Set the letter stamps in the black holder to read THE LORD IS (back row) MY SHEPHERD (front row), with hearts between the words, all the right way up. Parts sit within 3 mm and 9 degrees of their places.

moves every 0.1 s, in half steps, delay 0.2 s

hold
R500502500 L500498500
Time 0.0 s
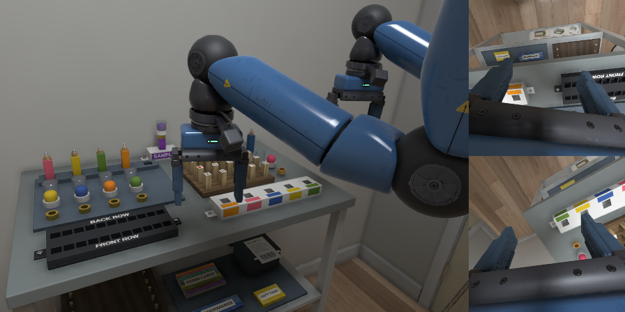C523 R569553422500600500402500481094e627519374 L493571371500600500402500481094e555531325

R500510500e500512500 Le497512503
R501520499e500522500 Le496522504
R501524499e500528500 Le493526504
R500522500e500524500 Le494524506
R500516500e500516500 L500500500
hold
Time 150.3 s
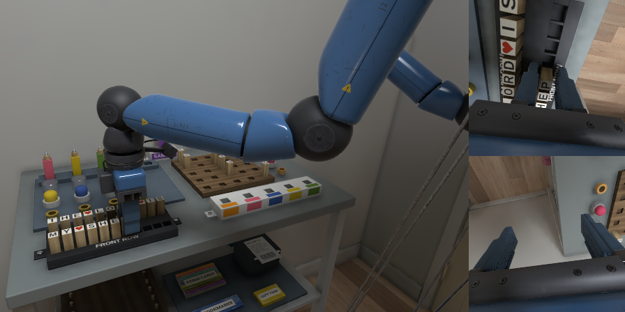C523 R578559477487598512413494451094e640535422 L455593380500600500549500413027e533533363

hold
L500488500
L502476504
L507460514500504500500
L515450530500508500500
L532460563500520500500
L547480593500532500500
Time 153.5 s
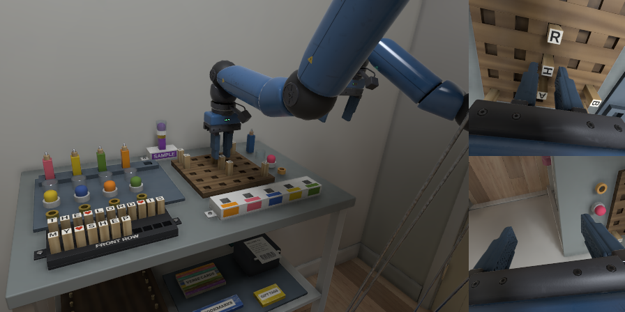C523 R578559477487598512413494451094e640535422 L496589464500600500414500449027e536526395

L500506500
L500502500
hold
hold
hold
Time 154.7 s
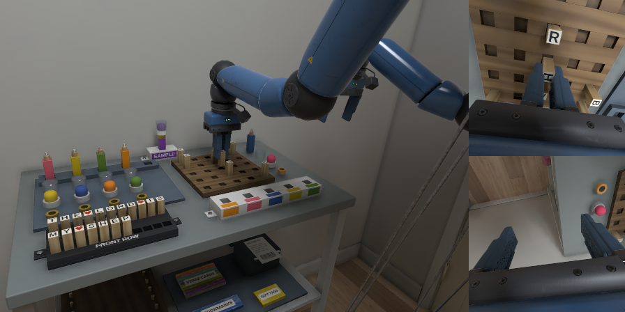C523 R578559477487598512413494451094e640535422 L496586463500600500413500451014e537526395

L454480391500558500500
L450494382498566501500
L449500380498568501500
L450500379498568501500
L450500379498568501500
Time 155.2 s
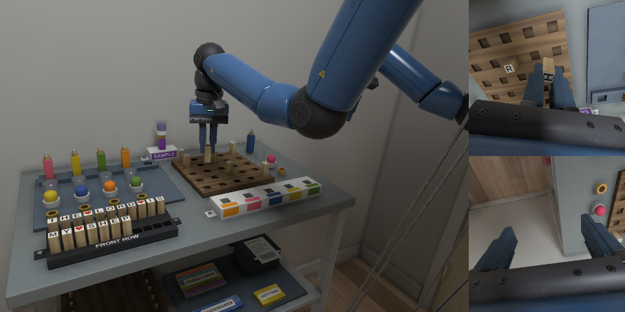C523 R578559477487598512413494451094e640535422 L486577441500600501400500493014e538531381

L450502379498568501500
L450502378498568501500
L448502379498566501500
L450506384498564501500
L453512394498558501500
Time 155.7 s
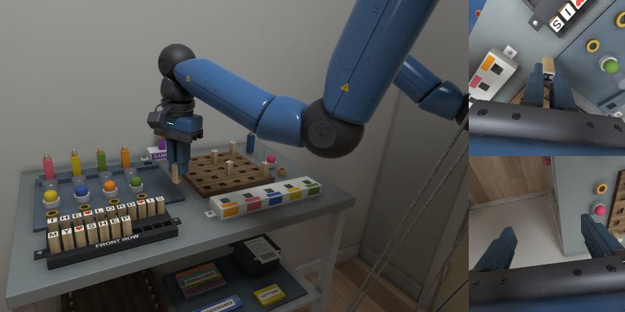C523 R578559477487598512413494451094e640535422 L472577408500600501416500554014e540534368

L465530421498544501500
L477546451498530501500
L488542477498516501500
L495528491
L499514498
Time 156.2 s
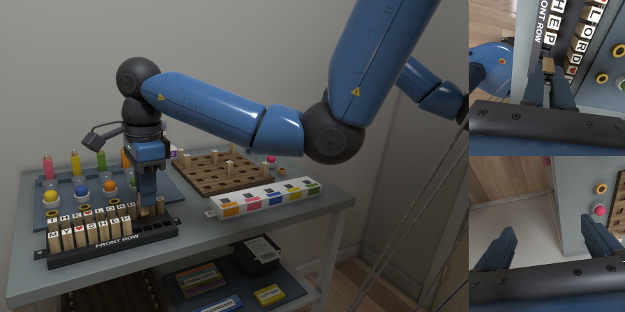C523 R578559477487598512413494451094e640535422 L461584383500600500450500587014e538534363

hold
hold
hold
L497500499
L494504496500502500500
L491506496
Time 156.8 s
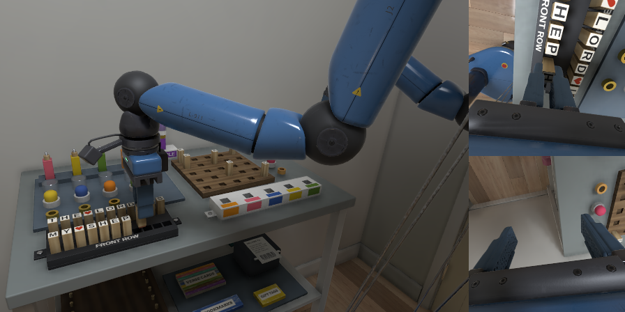C523 R578559477487598512413494451094e640535422 L461587383500600500451500587014e538534363

L493506495
L494506496
L497508499
L500510500
L500510500
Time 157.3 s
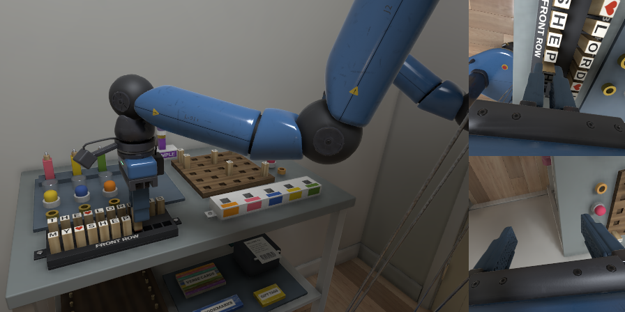C523 R578559477487598512413494451094e640535422 L459589382500600500452500588014e537534363

L500510500
L500510500
L500510500
L500506500500500500513
L500502500
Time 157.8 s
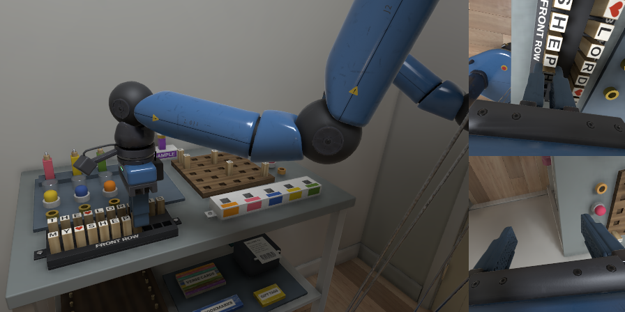C523 R578559477487598512413494451094e640535422 L459592382500600500452500588014e537534363

hold
hold
L500500500
hold
hold
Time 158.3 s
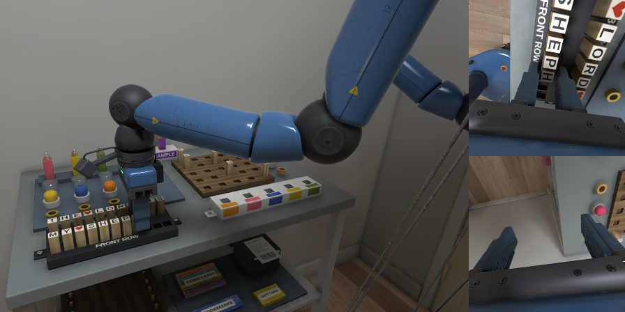C523 R578559477487598512413494451094e640535422 L459592382500600500452500588027e537534363

hold
L502490499
L504476503
L507460514500498500500
L513450534500494500500
L526462565500482500500
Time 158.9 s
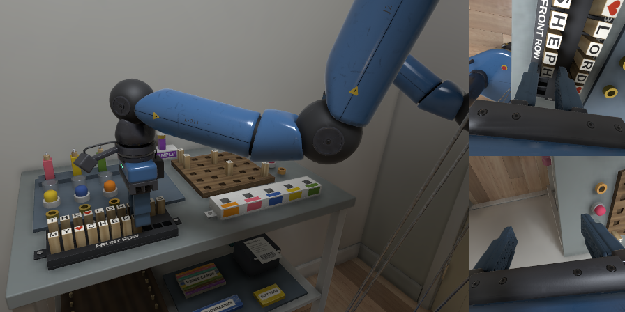C523 R578559477487598512413494451094e640535422 L460589383500600500452500587027e537534363

L537480596503472501500
L544492610503460501500
L547498615502452499500
L546500618502450499500
L545500616503448501500
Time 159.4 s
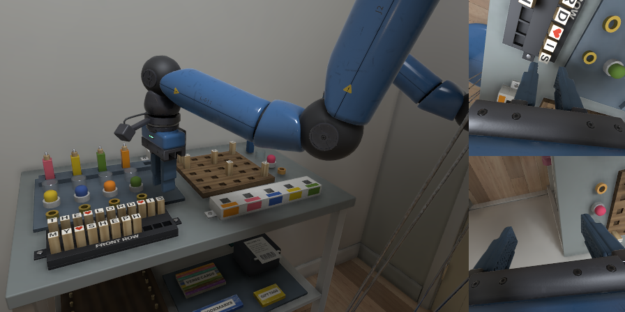C523 R578559477487598512413494451094e640535422 L468582405499600500431499572027e539534367

L545500616504448500500
L546500618504448500500
L546500618504448500500
L546500618504448500500
L544500619504448500500
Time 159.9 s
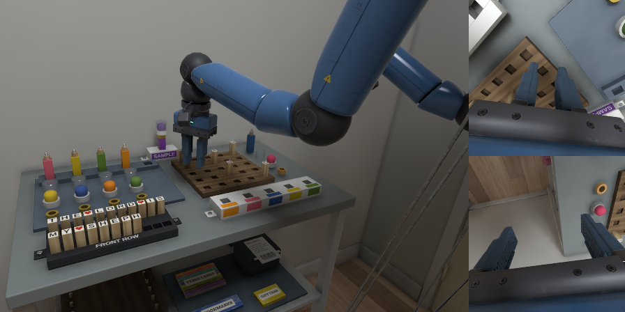C523 R578559477487598512413494451094e640535422 L481582437498600502405497531027e538532378

L543500617504448498500
L545500616505448497500
L545498616506448499500
L543498613504448500500
L540500605504450500500
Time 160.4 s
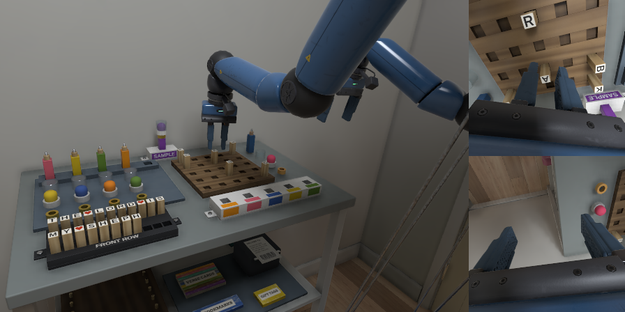C523 R578559477487598512413494451094e640535422 L493582469497600504402498483027e535525396

L532502587504454498500
L524504566504460498500
L514508542504472500500
L509510522504482500500
L504506507
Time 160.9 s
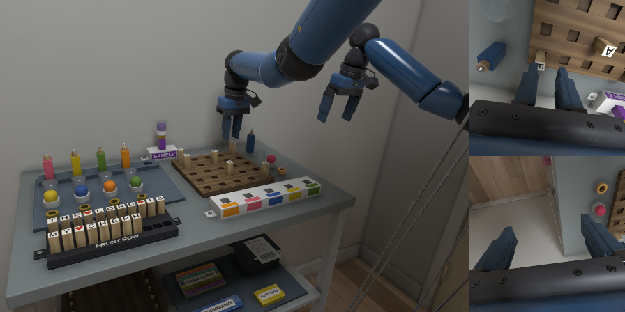C523 R578559477487598512413494451094e640535422 L503583493496600504417499444027e535511416

hold
L500500500
hold
hold
L499508498
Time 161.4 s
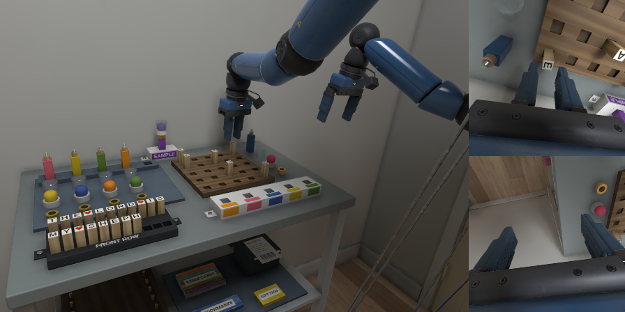C523 R578559477487598512413494451094e640535422 L503584495495600506421500439027e535509419

L499518498
L500528500
L500532500
L500524500
L500516500500500500473
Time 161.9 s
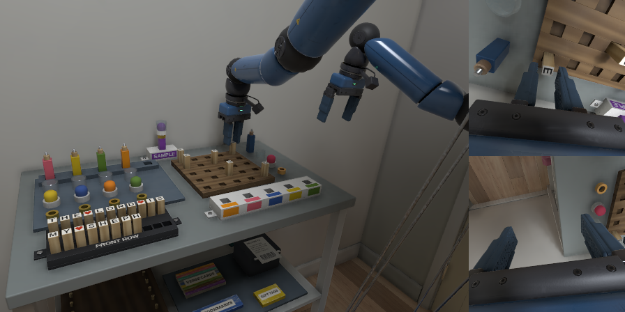C523 R578559477487598512413494451094e640535422 L503590495495600506420500439027e534507421

hold
hold
hold
hold
hold
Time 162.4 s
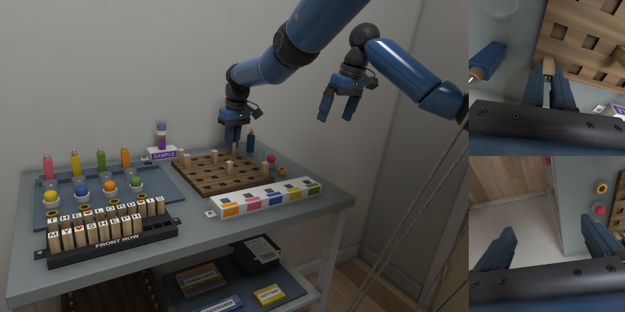C523 R578559477487598512413494451094e640535422 L503592495495600506420500439014e533505422

L500498500
L500488500
L499476498
L499454494500506500500
L495436482497512499500
L484442450497524499500
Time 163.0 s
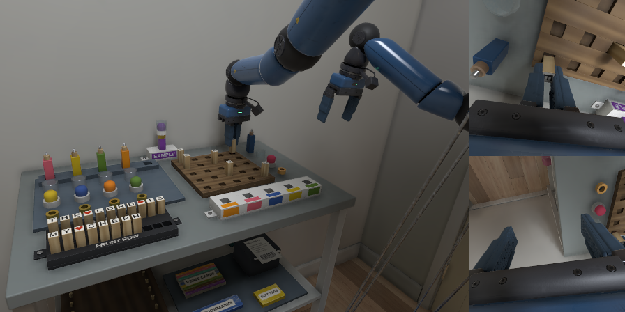C523 R578559477487598512413494451094e640535422 L503587495495600506419500441014e534509419

L471458416497536499500
L464478393497546499500
L458492382497552499500
L458502378497554499500
L458502378497554499500
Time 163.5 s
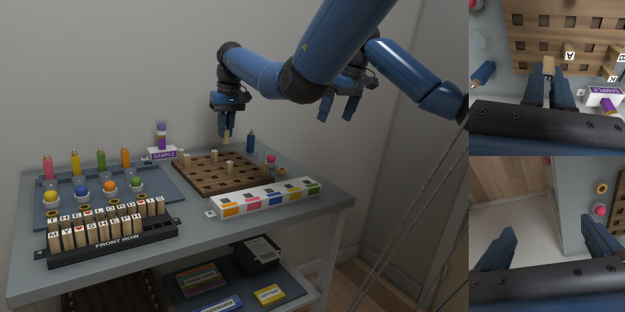C523 R578559477487598512413494451094e640535422 L497577476498600506405500467014e535520404

L458502378498556501500
L459502375498556501500
L459500375497556499500
L458500376497556499500
L458502376498554501500
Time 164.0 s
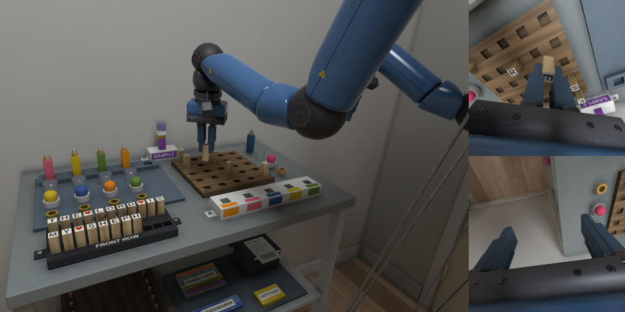C523 R578559477487598512413494451094e640535422 L486577442501600505402500518014e538531382

L458502376500554500500
L457500374500556500500
L458500373500556500500
L459506379500552500500
L462512389499548498500
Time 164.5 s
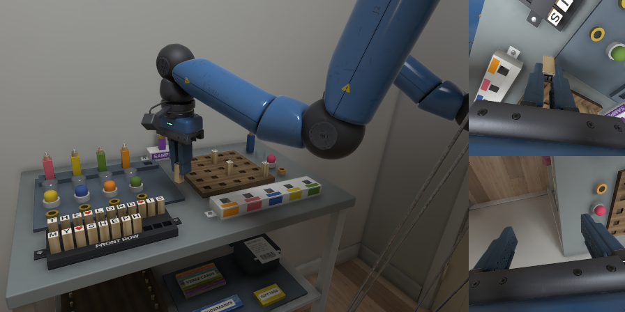C523 R578559477487598512413494451094e640535422 L474577408504600505424500565014e540534369

L468528415499538498500
L477544446500526500500
L487544475498514501500
L495530491
L499514498
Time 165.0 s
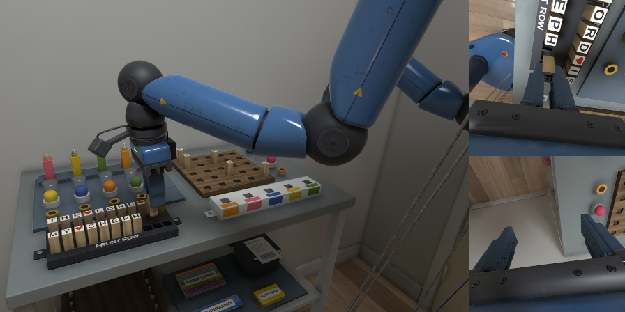C523 R578559477487598512413494451094e640535422 L466585386507600503451500587014e539534363

hold
hold
hold
L496502497
L494504496
L491504496
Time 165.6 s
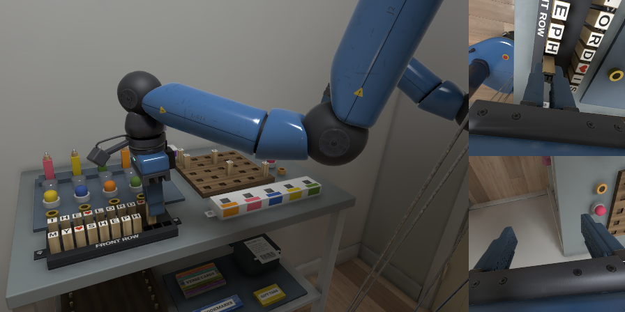C523 R578559477487598512413494451094e640535422 L466587386506600503451500587014e539534363

L491506496
L496508496
L499510498
L500512500
L501512502
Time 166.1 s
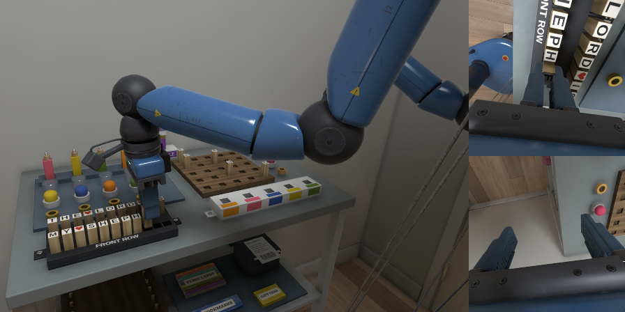C523 R578559477487598512413494451094e640535422 L464589385506600503451500587014e538534363

L500510500
L500510500
L500508500
L502504499500500500513
L502502499
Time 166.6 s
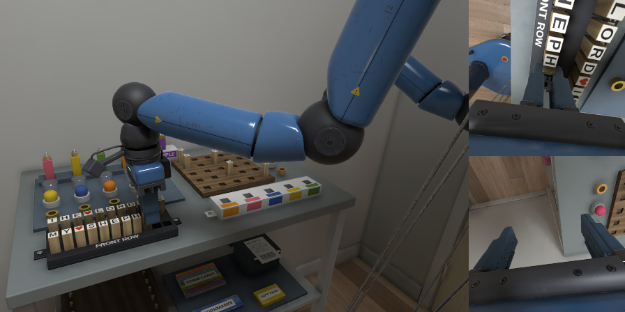C523 R578559477487598512413494451094e640535422 L464592385506600503451500587014e538534363

L500502500
hold
hold
hold
hold
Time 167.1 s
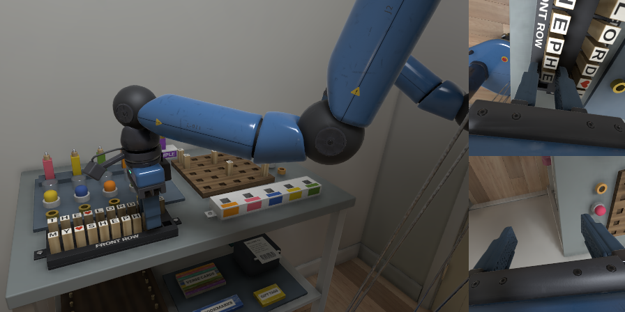C523 R578559477487598512413494451094e640535422 L464593385506600503451501587027e538534363

hold
hold
L500488500
L503476501
L508460512
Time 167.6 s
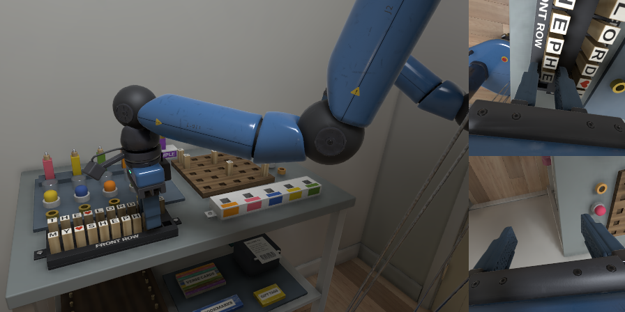C523 R578559477487598512413494451094e640535422 L464592385506600503451501587027e538534363

L516452528
L532462560501500502500
L549478587
L556490602498500501500
L558498605498498501500
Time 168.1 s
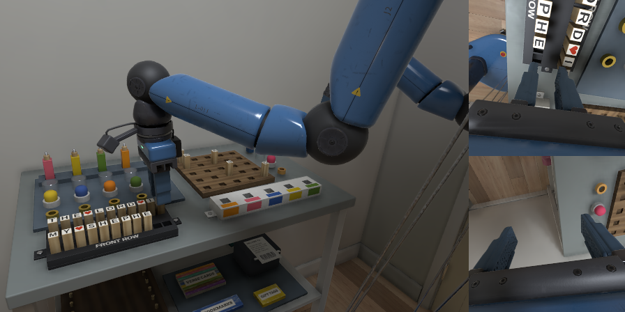C523 R578559477487598512413494451094e640535422 L469583394505600503451500587027e540534364

L558502605499498503500
L558500605
L558500607501498502500
L560500606499498503500
L556500602499498503500
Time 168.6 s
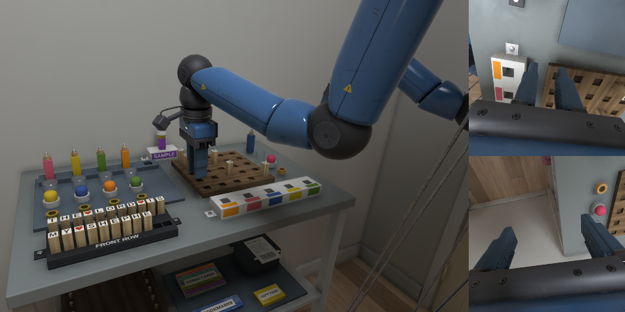C523 R578559477487598512413494451094e640535422 L487582426503600501450500587027e543534371

L552502595
L543504581501498502500
L534506563
L522510538500500500500
L510510520500500500500
